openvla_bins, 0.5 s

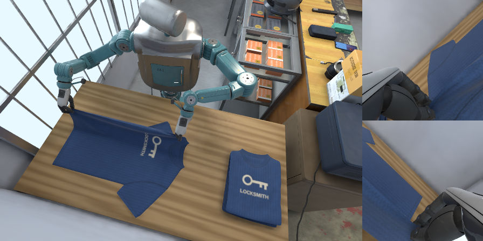R -607 -56 1044, -6 56 82, -24 79 -56, 0, tips 15 35 125, 22 50 126, 5 51 126. L -9 85 993, -6 56 82, 23 -80 56, 1, tips 16 -35 125, 22 -51 126, 7 -51 126. Base. Camera 1045, 4 -49 -87

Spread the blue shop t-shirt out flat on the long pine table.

121 139 79 118 126 129 0 128 128 128 128 128 128 128 128 128 121 138 79 118 125 129 0 128 128 128 128 128 128 128 128 128 128 128 128
